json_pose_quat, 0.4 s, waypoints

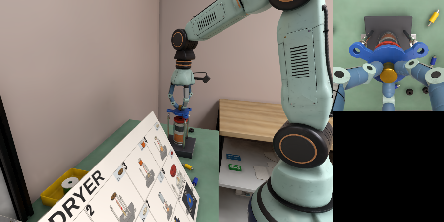R 336 -187 200, 0 0 -100, 49 87 0, 18, tips 0 -17 146, 15 9 146, -14 8 146. Base. Camera 203 543 448, 24 -91 -35, -96 -27 3
{"arm": {"position": [0.336, -0.187, 0.200], "rotation": [0.001, -0.252, -0.968, 0.000], "gripper": 0.018, "thumb": [0.000, -0.017, 0.146], "index": [0.015, 0.009, 0.146], "middle": [-0.014, 0.008, 0.146]}, "base": [0.000, 0.000, 0.000]}

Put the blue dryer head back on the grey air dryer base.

{"arm": {"position": [0.335, -0.188, 0.194], "rotation": [0.002, -0.248, -0.969, 0.000], "gripper": 0.003, "thumb": [0.000, -0.005, 0.140], "index": [0.001, 0.001, 0.138], "middle": [0.000, -0.001, 0.137]}}
